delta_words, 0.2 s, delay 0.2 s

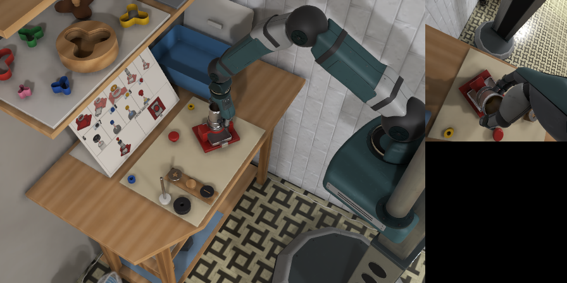R 5 1278 1067, -37 80 48, 49 60 -63, 57, tips 14 8 124, 21 79 125, 4 81 125. Base. Camera 1426, -1 81 59, 100 1 0

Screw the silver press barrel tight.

R left 4 near 2 cw 51 close 16t502512500i500492499m500494500 B500500500
